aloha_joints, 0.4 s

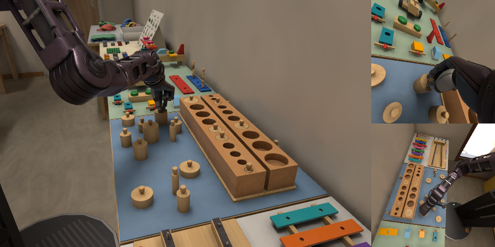R joints 1 37 -25 103 29 -51 7, 423 -182 61, 0 0 -100, 92 38 0, 4, tips 12 32 105, 20 49 105, 5 47 105, -8 34 51, -17 33 47. Torso joints 758. Base. Camera -116 -827 423, 64 62 -45, 70 -72 -1
[0.023, 0.639, -0.438, 1.799, 0.511, -0.884, 0.119, 0.05, 0.012, 0.032, 0.105, 0.020, 0.049, 0.105, 0.005, 0.047, 0.105, -0.008, 0.034, 0.051, -0.017, 0.033, 0.047, 0.758, 0.000, 0.000, 0.000]

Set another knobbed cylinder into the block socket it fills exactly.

[0.036, 0.694, -0.399, 1.917, 0.551, -0.990, 0.165, 0.00, 0.014, 0.044, 0.101, 0.019, 0.041, 0.103, 0.005, 0.043, 0.104, -0.008, 0.034, 0.049, -0.017, 0.033, 0.044, 0.759, 0.000, 0.000, 0.000]
